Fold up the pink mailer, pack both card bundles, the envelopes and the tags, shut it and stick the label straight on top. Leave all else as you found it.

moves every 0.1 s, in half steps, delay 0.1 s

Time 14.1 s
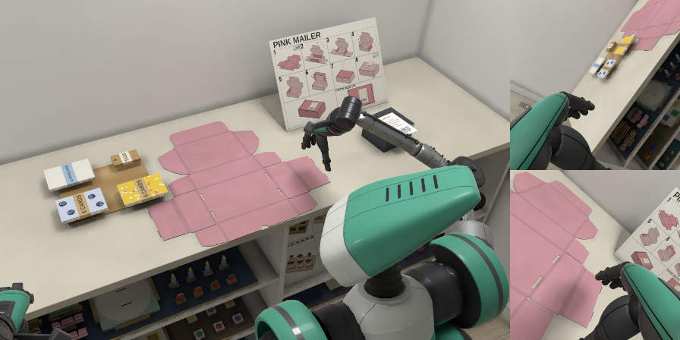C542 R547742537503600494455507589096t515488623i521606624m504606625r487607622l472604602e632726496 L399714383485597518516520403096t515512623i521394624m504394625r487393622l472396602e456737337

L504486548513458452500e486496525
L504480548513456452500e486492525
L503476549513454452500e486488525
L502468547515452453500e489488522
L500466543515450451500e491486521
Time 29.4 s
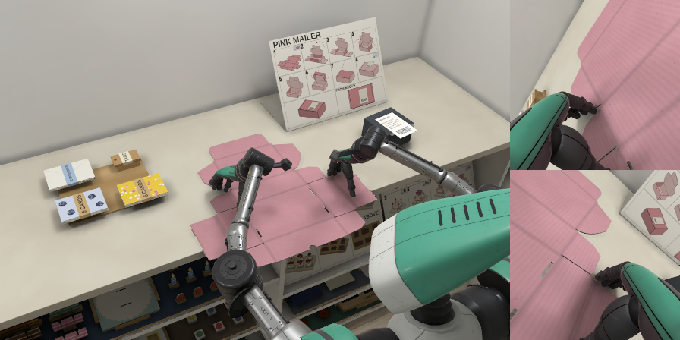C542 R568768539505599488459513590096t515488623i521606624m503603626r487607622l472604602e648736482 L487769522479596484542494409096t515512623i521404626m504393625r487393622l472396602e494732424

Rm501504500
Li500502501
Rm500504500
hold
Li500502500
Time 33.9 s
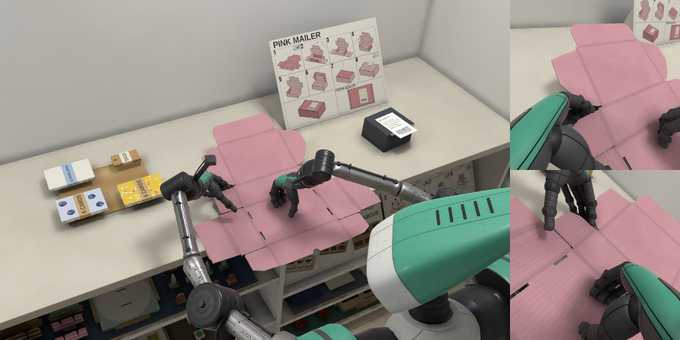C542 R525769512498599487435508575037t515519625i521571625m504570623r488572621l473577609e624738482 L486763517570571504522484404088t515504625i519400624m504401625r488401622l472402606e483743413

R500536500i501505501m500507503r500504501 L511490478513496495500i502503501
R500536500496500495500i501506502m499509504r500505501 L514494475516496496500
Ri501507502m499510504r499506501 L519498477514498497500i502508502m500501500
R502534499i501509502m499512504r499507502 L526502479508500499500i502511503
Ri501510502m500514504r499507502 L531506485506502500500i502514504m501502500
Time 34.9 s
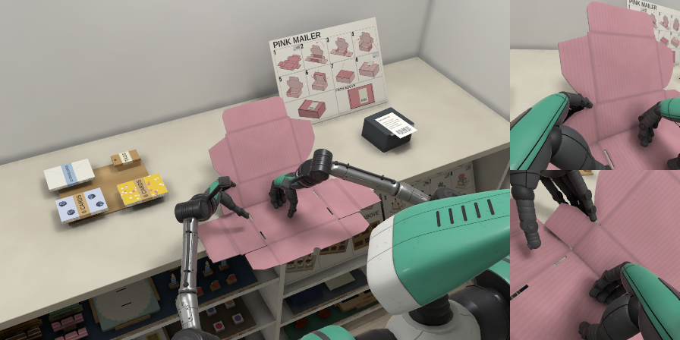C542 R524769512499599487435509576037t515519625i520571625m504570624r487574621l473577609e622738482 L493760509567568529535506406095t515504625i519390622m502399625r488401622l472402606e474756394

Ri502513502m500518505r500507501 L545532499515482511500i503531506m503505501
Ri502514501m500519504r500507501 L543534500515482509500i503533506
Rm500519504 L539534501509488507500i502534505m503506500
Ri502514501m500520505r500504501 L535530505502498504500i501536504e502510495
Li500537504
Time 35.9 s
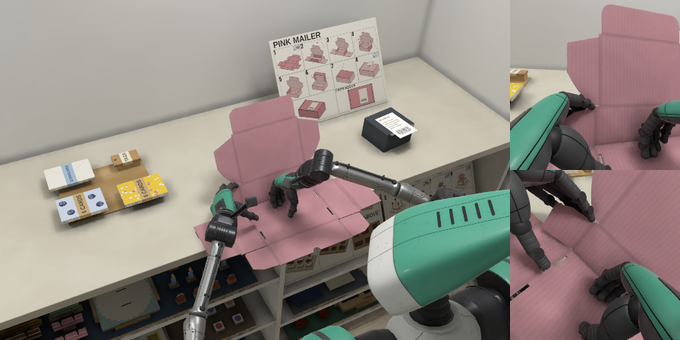C542 R524769512498599487435509576040t515519625i522576626m504573625r487577622l473577609e622739482 L497760509552566555553526419090t515504625i522395624m504403626r488401622l472402606e471761383

Ri501509500m501522504r500500499 L501514508479524491500
L499514507480524493500i498536501m501501500
Ri500506500m501523504r500499500 L494512507480522493500
Rr500498500 L495514504480522493500m499498499
Ri500505500m500524504 L500520500478522494500i498528499m498497499
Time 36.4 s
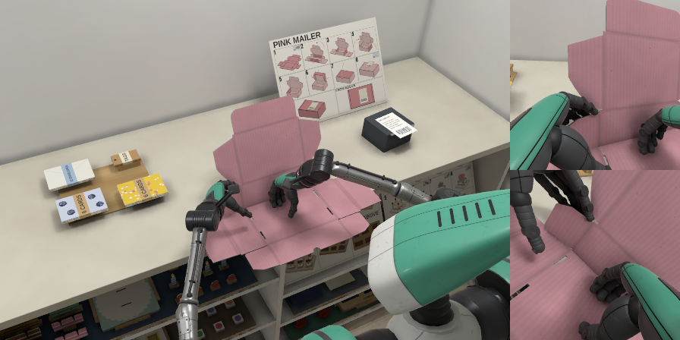C542 R525769512498599487435509576042t515519625i522578625m504573624r487577622l473577609e622739482 L493758509563567540542513410083t515504625i523408627m506405626r488401622l472402606e471757387

Ri499503501 L508528499476524495500i497523499
Ri499502501r500499500 L517534500474526495500i497520499m499498500
Ri499501501 L529538501479522496500i497518499
Ri500500501 L540542503487516499500i496517499e508500514
Ri500499500 L547546505493506503500i496517500
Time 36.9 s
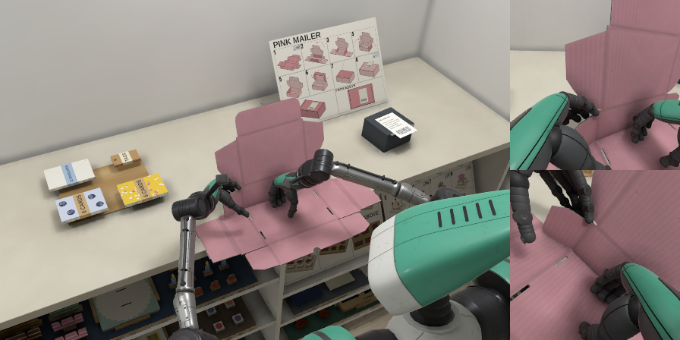C542 R524769512498599487435508576042t515519625i521578626m504574625r487575622l473577609e622739482 L493756507570567525530504405084t515504625i524408626m504402625r488401622l472402606e472754393

L549548504498498505500i496517501
Ri501499500 L549552504501490508500
L546554503503486507500i499521502
Ri501498500 L546554503506484509500m502505501
Rm500522504 L544554502506484509500i500525503m502507501
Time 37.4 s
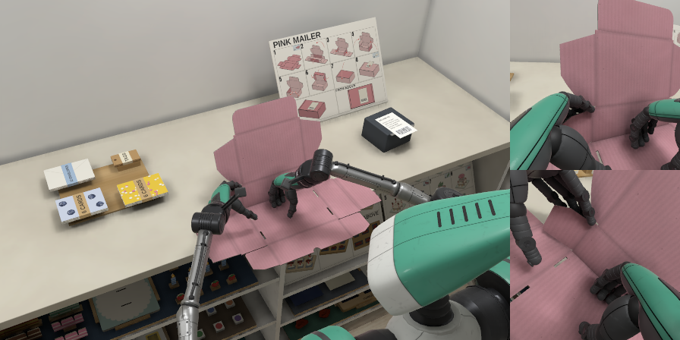C542 R524769512498599487435508576042t515519625i521577626m504574625r487575622l473577609e622738482 L498758507560567544544519412093t515504625i519398624m502396624r488401622l472402606e470756385

Ri501497500 L540548503502488506500i500527503m502509501
Li500530503m503511501
Ri500496499 L527538508i500531503m503513501l500498499
Li500533502m503514501
Rm500521504 Li499534502m502516501l500499500
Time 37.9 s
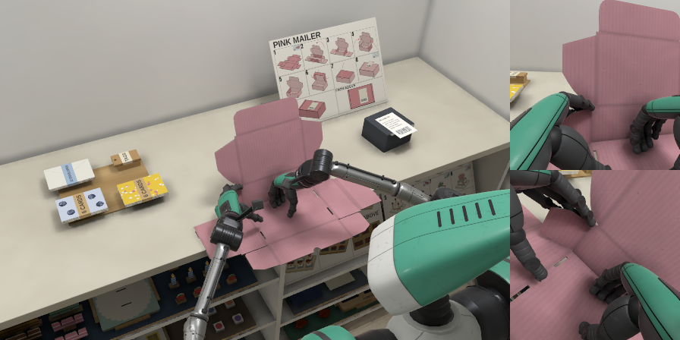C542 R524769512498599487435509576040t515519625i521574625m504574624r487575622l473577609e622738482 L500760507550565557553528420094t515504625i521396624m503395624r488401622l472402605e470760381

Ri500501500 L518532508483514496500i499535502m502517501
L506518509475526491500i499535502m502517501
Rm500521505 L493504509467536488500i499535501m502517500
Rm500520505 L488492507466540486500i499534501m502516500
L486490508467538488500i498529500
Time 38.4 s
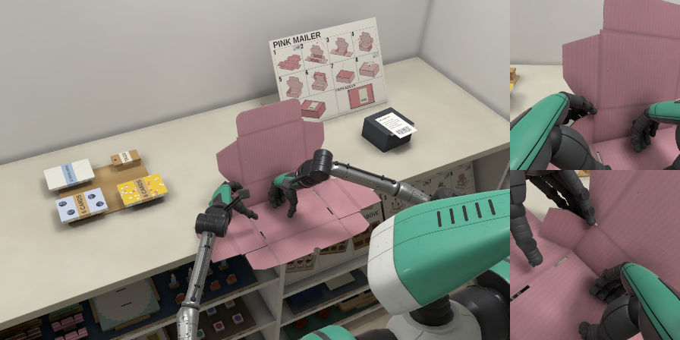C542 R524769512498599487435509575041t515519625i521574625m504574624r487575622l473577609e622738482 L497756507561568542543516411083t515504625i522407626m504407625r488401622l472401605e469755384

L484494513470532491500i498522499m501505500
L478492520475522493500i500487500m501502500
Rm499520505 L478502526479514496500i501474500m501500500
L478512531482508499500i501475499m500498500
Rm498519505 L479520532484502502500i500486498m500498500
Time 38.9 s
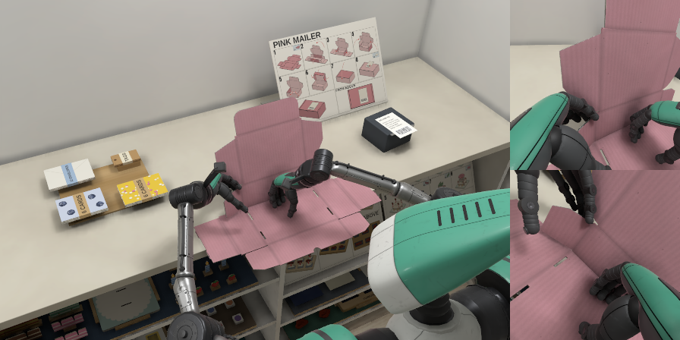C542 R524769512498599487435509575040t515519625i521574625m505574624r487575622l473577609e622738482 L492754509571569514524494403080t515504625i521412627m505407625r488401622l472401605e473748399

R505532502495500498500 L475522530486500503500i500490498m500499500
R506522500499500498500 L471524525489498505500i500494499
R510506492507500501500 L464524517495496509500i500496499m500499500
R515486479516500507500e537496506 L456518509499494513500i500499500
R524474462523500510500m500512502e552494507 L449514501502492514500i500502501m499498500
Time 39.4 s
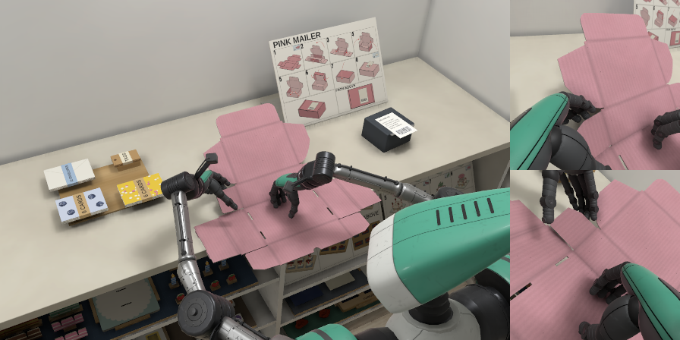C542 R525768511496600492434504575046t515519625i521574625m503585629r487575622l473577609e624739482 L485759515568573508526487404087t515504625i521400625m505404625r488401622l472401605e478743408

R533466443528500515500m501494499e564498504 L447508491502492514500i500502501
R543472426529500518500m501485497e571508499 L447508481502492514500m499498500
R549484413530502520500m501485496e571514495 L447508476502494514500m500499500
R550496411530502520500e564518493 L458510481502496510500
R549508413530500520500m500496499e555522491 L478506489500498506500
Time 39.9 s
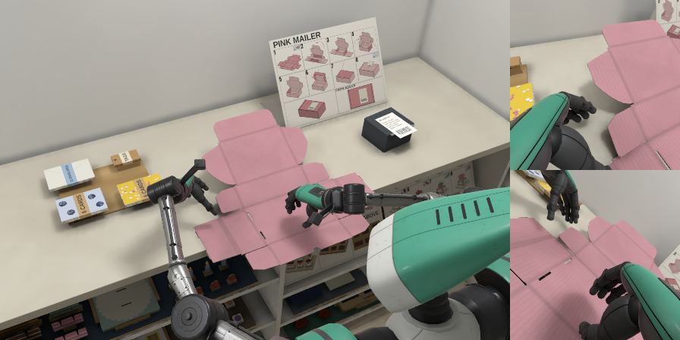C542 R535760495481596519437473573042t515519625i521574625m504577626r487575622l473577609e641739483 L470761511557581514533492406088t515504625i521401626m504402626r488401622l472401605e475742404

R544520424527500519500e543528489
R536532435523500519500e533534486 L503500501500500500500
R525534451517500515500e523532488
R511522474 L500504500
hold
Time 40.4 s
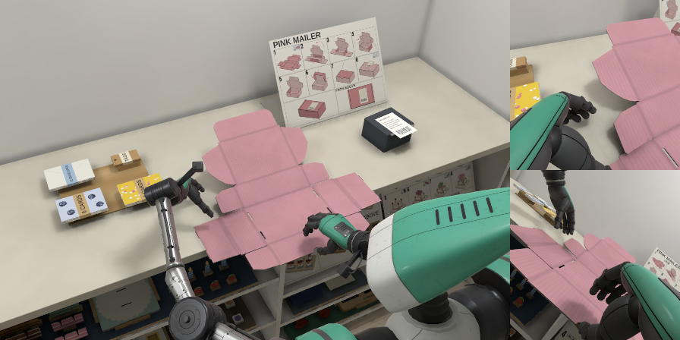C542 R543765479466586539444448565041t515519625i521574625m504574625r487575622l473577609e651746480 L469761511556582514534493406088t515504625i521401626m504402626r488401622l472401605e474742403

R500504500
hold
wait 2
L502500499
hold
hold
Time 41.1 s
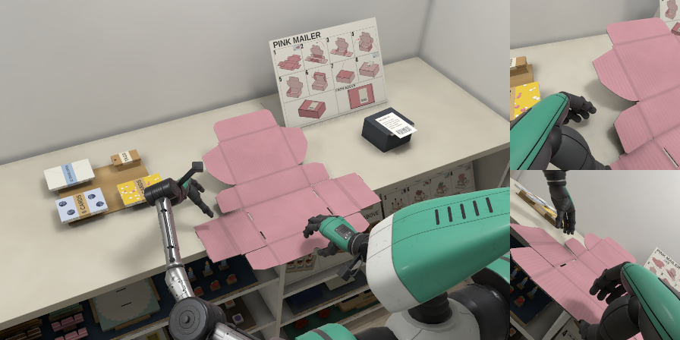C542 R543766479466586539444449565041t515519625i521574625m504574625r487575622l473577609e652747480 L469761511556582514534493406088t515504625i521401626m504402626r488401622l472401605e474742403

R497508508
R493514516
R490514519 L498502501
R489506522 L499502503
R489502520 L498502505
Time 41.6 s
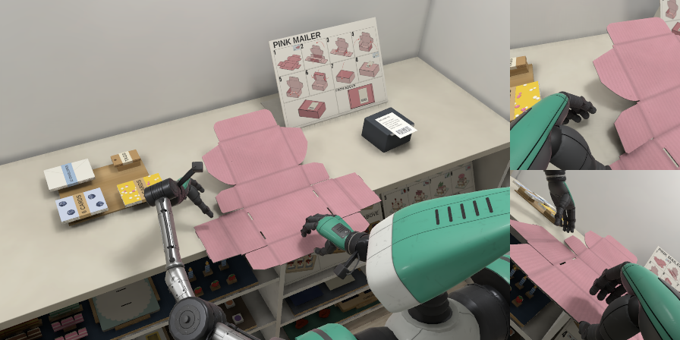C542 R542768482466586539444449565041t515519625i521574625m504574625r487575622l473577609e652747479 L469761511556582514534493406088t515504625i521401626m504402626r488401622l472401605e474742403

R490500519 L497504508
R490500519 L495504509
R492498518t500501499 L495504509
R501490508 L496504510
R512480502 L496504510
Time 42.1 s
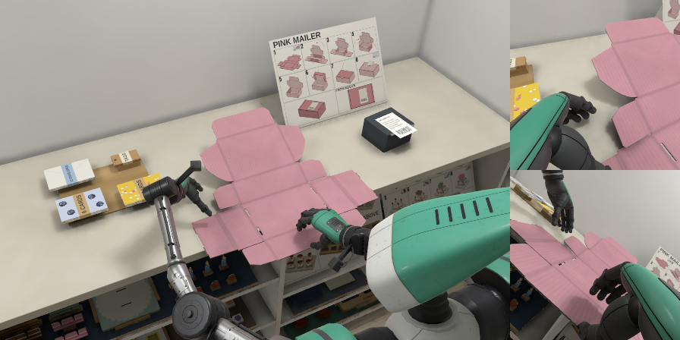C542 R539768487466586539444449565040t515519624i521574625m504574625r487575622l473577609e651747480 L468762513556582514534493406088t515504625i521401626m504402626r488401622l472401605e476741406

R517478510e521482498 L495502509
R519482520e527480498 L497502508
R518494527 L498502505
R513508527
R508518520
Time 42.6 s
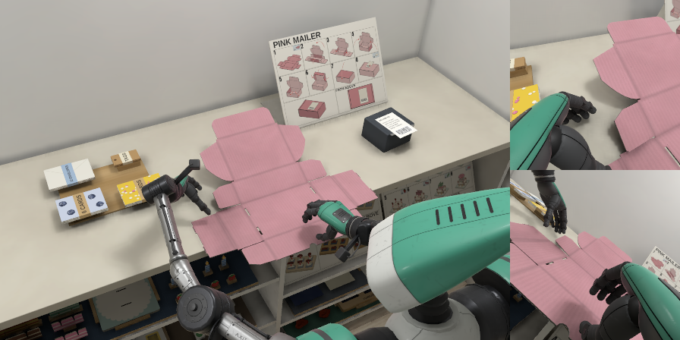C542 R544764491466586539444449565040t515520624i521574625m504574625r487575622l473577609e656744479 L466763515556582514534493406088t515504625i521401626m504402626r488401622l472401605e478740409

R506526509
R503530503
R501528502
R500518500t499499501
hold
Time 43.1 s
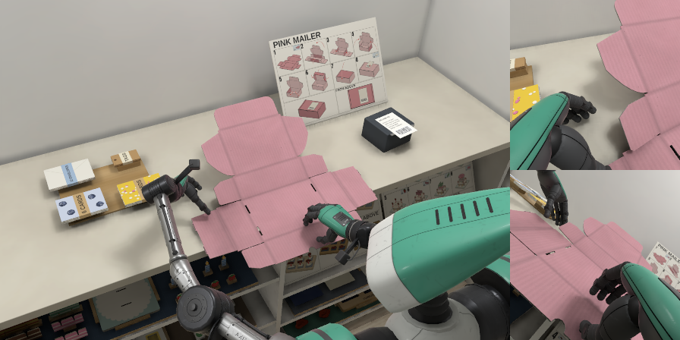C542 R545771493466586539444449565039t515520624i521574625m504574625r487575622l473577609e659747477 L466763515556582514534493406088t515504625i521401626m504402626r488401622l472401605e478740409

Rt499498501
R500500500
Rt500498500
hold
L500498500
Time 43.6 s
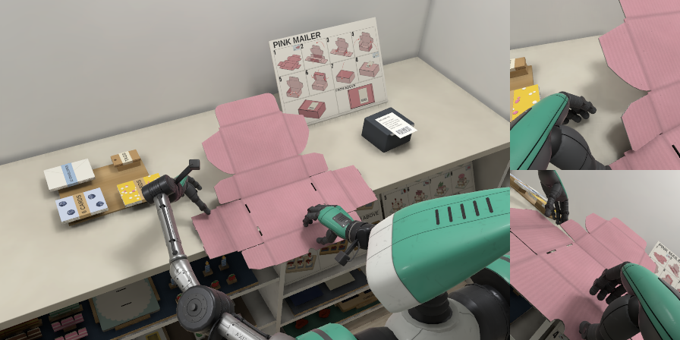C542 R544771493466586539444449565040t515519625i521574625m504574625r487575622l473577609e659747477 L466763515556582514534493406088t515504625i521401626m504402626r488401622l472401605e478740409

hold
L500498500
hold
Rt500498500
hold
L512500504499500498500
L532502509500504494500
L547504513500506489500
Rt500499500 L551506514499508487500
L548504513497508488500
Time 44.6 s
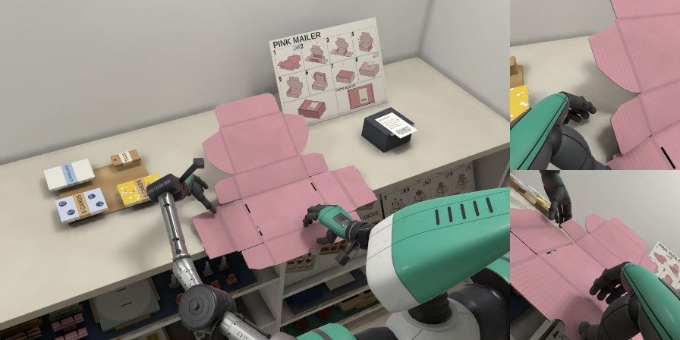C542 R544771493466586539444449565041t515519624i521574625m504574625r487575622l473577609e659747477 L472763517560579513531491405088t515504625i521401626m504402626r488401622l472401605e479741410

L547502509496508491500
L542498509495508493500
R500498500 L539498506495510493500
R494490507493500494500 L529498503496508495500
R485474517482502483500t501500500 L515500500
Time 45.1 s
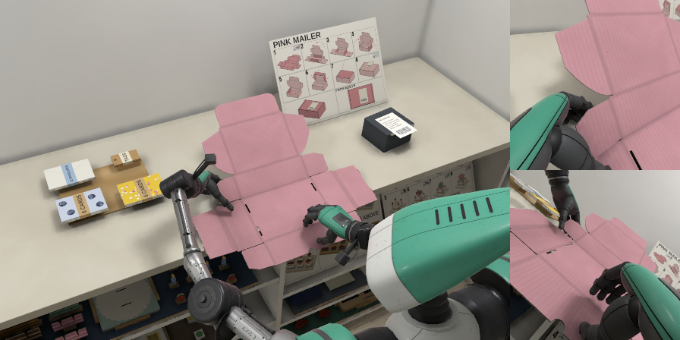C542 R544771493466586539444449565041t515519624i521574625m504574625r487575622l473577609e659747477 L484764519567574505523486404088t515504625i521401626m504402626r488401622l472401605e484741415

R473466530474502478500t500501500
R461470542470500480500e442458522
R451478555469498482500 Le497492499
R444482564469498482500
R444490564469500482500
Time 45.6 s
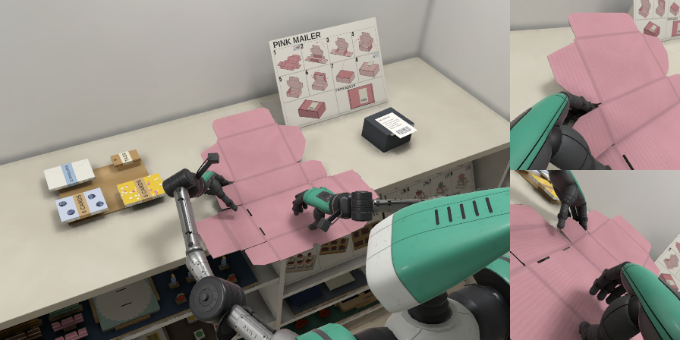C542 R537766502482597518437475574040t515519624i521574625m504574625r487575622l473577609e646738482 L486764519568574503521484404088t515504625i521401626m504402626r488401622l472401605e484741415

R451502555472500483500
R463514541476500488500 L500500500501500497500
R477524529481500490500 L501500497500498496500
R488534518484500492500 L502502495500498494500
R493540509484500492500 L502502495500500496500
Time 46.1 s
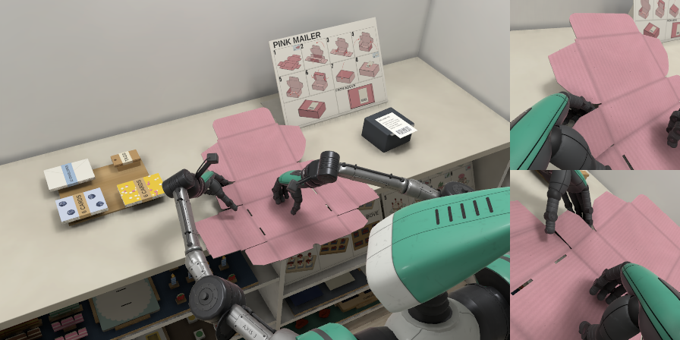C542 R526767514495600493435503576040t515519624i521574625m504574625r487575622l473577609e627735483 L486764519569573504522484404088t515504625i521401626m504402626r488401622l472401605e484741415

R495536504489500494500 Li501501500
Rm500503502 Li501502500
R501534497494502496500i500502501m500505503r500502501 L499504503
Rm500506503
R501534497494500496500i500503502m500507504r500503501 Li500502500
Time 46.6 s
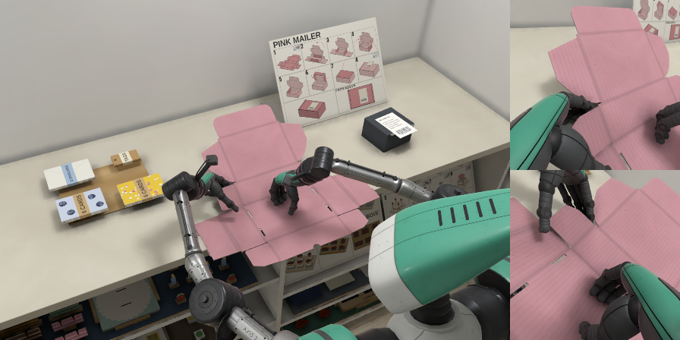C542 R525769515498599487436509576037t515519624i521572624m504570623r487573621l473577609e623736482 L487764518570571504521484404088t515504625i521401625m504402626r488401622l472401605e484741414

Ri500504502m500508504
Rm501509504r500504501
Ri500505501m501510504 L496502506
Rm501511504
Ri500506501r500503501
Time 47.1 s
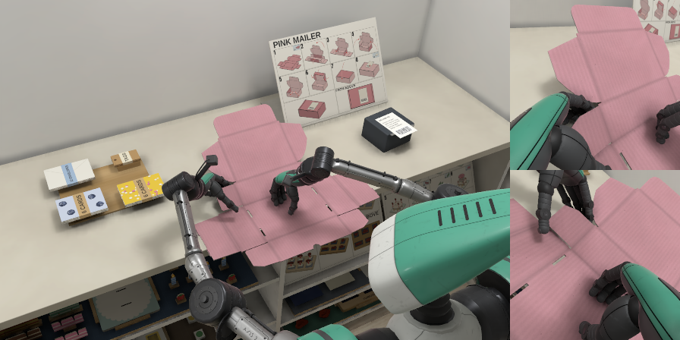C542 R525769515497599487436509576037t515519624i521572625m504570624r488574621l473577609e623736482 L487764518570571504521484404087t515504625i521402625m504402626r488401622l472401605e484741415

Rm501512504 Li499501501
Ri500506501m501513504
Ri500507501 L497502503
Rm500514504 L500502496504496498500i500501500
L508500484506492498500
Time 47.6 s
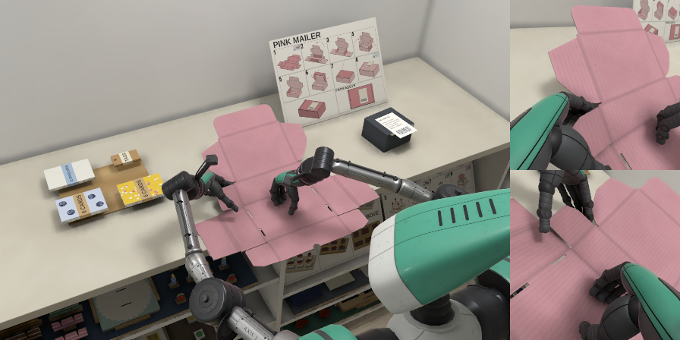C542 R525769515498599487436509576038t515519624i521573625m504572624r488575622l473577609e623736482 L487764518570571504522485404087t515504625i520402626m504402626r488401622l472401605e484741415

Rm500515505 L512498478509492496500
Ri500507501 L514498477511496495500
Ri500508501m500516505 L515500479511498495500
L518500482512498497500
Rm500517505 L523500486508498499500i501504501
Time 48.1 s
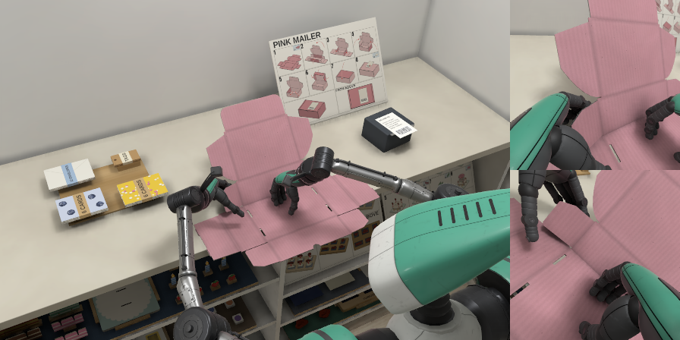C542 R525769515498599487436509576039t515519624i521573625m504572624r487575622l473577609e623736482 L491762512571569515527493404088t515504625i520400625m504402626r488401622l472401605e476750402

L527502491506500500500
Rm501518505 L530504499504502500500
Ri500508501m501519505 L529506503505500502500
L526508505510492504500i502505502
Rm501520505r500501500 L520510502516484507500
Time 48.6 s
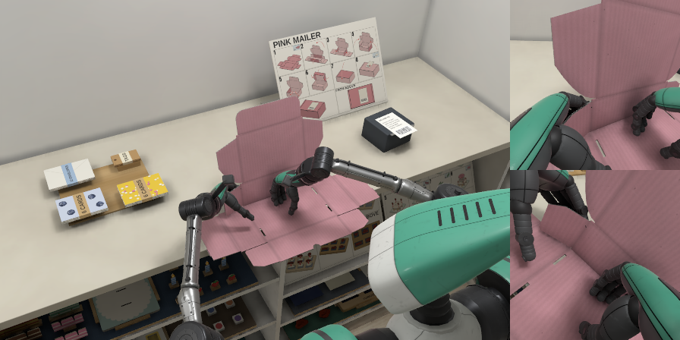C542 R525769515498599487436509576039t515519624i521574626m504572624r488576622l473577609e623736482 L497762510569569522530500404088t515504625i520400625m504402626r488401622l472401605e474753396

Ri501508500 L520514501517478510500i502506502
Rm501520505 L519516499520476511500i502506501e486508460
Ri501508500m501521505 L520518501520476511500
L518516501519476510500i502504500
L514512503
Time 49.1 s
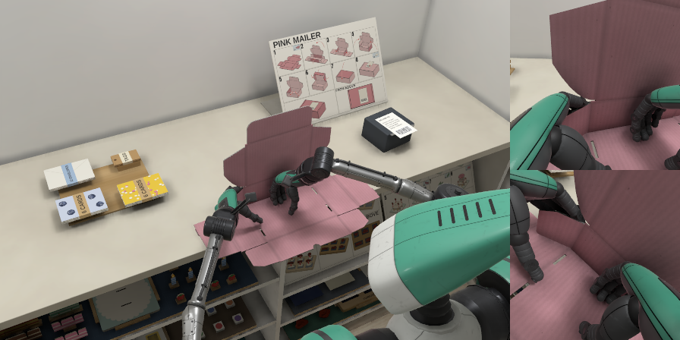C542 R525769515498599487436509576041t515519624i521577625m504572624r488576622l473577609e623736482 L501765510556568547548520415087t515504625i521402625m504402626r488401622l472401605e471757386

Ri500503501r500501500 L508508503505496502500
Rm501521505
Ri500502501m501522505r500501500
Ri500501501 L502506506498502501500t500499500i501506502m500502500r500503500
Ri500501500 L503504507t500497500i500504501m500504500r500505500l500501501
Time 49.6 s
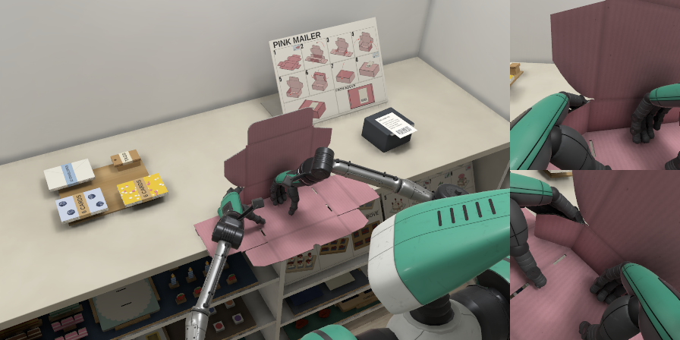C542 R525769514498599487436508576041t515519624i521578626m504573625r488575622l473577609e623736482 L502765510553567552552523418088t515504625i521400625m504402626r488401622l472401605e471759384

Ri499500500 L502502510i500503501m500504500r500504500
Ri500499500m501523504 Lt500497500l500503501
L502504510t500499500i501505501m500500499r500503500l500505502
Ri500498500 L505504507506500504500t500491501i501509502m500502500r500503500
Rm501524504r499500499 L508506503509500507500t500483501i501513502m500504500
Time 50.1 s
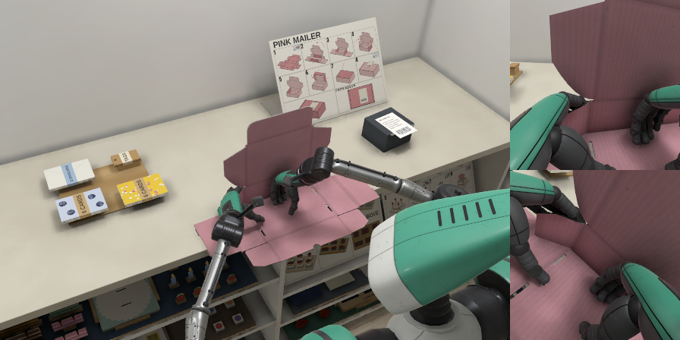C542 R525769515498599487436508576041t515519624i521577626m504572625r488575622l473577609e623736482 L502765510553567552552523418082t516500625i520401625m504406625r488407622l473408608e471759385

Ri500497500 L509514501511502506500t500481501i501514502m500505500
L511522500509502505500t500490500i501512502m500503500
R501534502494498496500i500496500m501525504 L509536501506502504500t499514498i502505500m500499500r500498500l499495498
R502526499497494497500t500497500i500499500m501528503r499507500l500503500 L508548503i502506501
R506506493505488502500t500495500i499500500m501531502r499510500l500505500 L504548505i502509501m500499500r500498500
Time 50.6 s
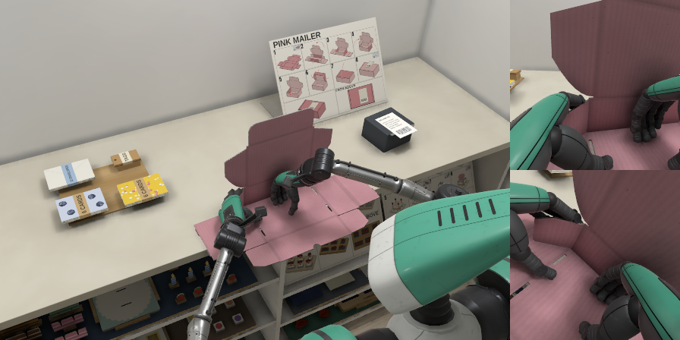C542 R525769514498599489436507576041t515519624i521578626m504573625r487573621l473577609e623736482 L502767510550564558551532420069t518488625i520400624m504406625r488408622l473409608e472761382

R509484485514482507500i499502500m502531502r500510500l500504500 L504548505t495514499i501510502
R518474475515476511500m501521499r500504501e554496506 Lt491517499i501510502
R524468464517474515500i501502500m500503500r501498501 L507536506t488520499m500501500
R533478450516472517500m499483501 Lt484522498i500506501
R536488440514470518500m499479500 Lt482523497
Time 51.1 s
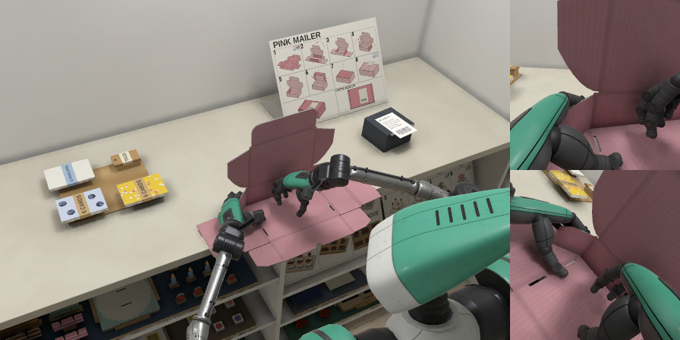C542 R529763508489599502423490563062t515514624i521579626m505603627r487582622l472582609e634736483 L502769510551564558551531420067t529489625i522408626m504406625r488407622l472407608e472762381

R539494437511468517500m499482499 Lt480524496l500498499
R540496434511468517500m499490498 Lt477525495
R541496431512468519500e578512479 Lt475522495i499502500
R538500435512468519500e578508475 Lt473520495i499500500
R532508441510468520500 Lt471517495i499499500
